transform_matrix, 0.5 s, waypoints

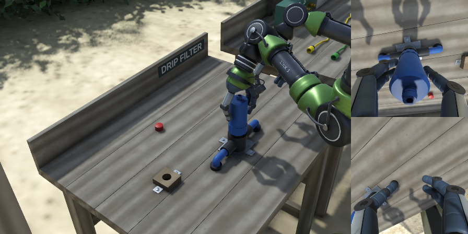R 484 -4 130, 0 0 -100, -34 -94 0, 54, tips 0 -36 146, 12 34 147, -12 35 147. L 432 196 141, 0 0 -100, 6 100 0, 51, tips 0 37 146, 12 -31 147, -12 -32 147. Camera -215 913 847, 64 -48 -60, -63 -78 -6
right matrix: 0.939 -0.343 0.000 0.484 -0.343 -0.939 -0.002 -0.004 0.001 0.001 -1.000 0.130; gripper: 0.054; thumb: 0.000 -0.036 0.146; index: 0.012 0.034 0.147; middle: -0.012 0.035 0.147
left matrix: -0.998 0.063 0.003 0.432 0.063 0.998 0.003 0.196 -0.002 0.003 -1.000 0.141; gripper: 0.051; thumb: 0.000 0.037 0.146; index: 0.012 -0.031 0.147; middle: -0.012 -0.032 0.147

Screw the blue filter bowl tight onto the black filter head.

right matrix: 0.939 -0.343 0.000 0.484 -0.343 -0.939 -0.003 -0.004 0.001 0.003 -1.000 0.130; index: 0.012 0.035 0.147
left matrix: -0.413 0.911 -0.008 0.434 0.911 0.413 0.001 0.196 0.004 -0.007 -1.000 0.140; gripper: 0.031; thumb: 0.000 0.017 0.141; index: 0.012 -0.016 0.143; middle: -0.012 -0.016 0.143
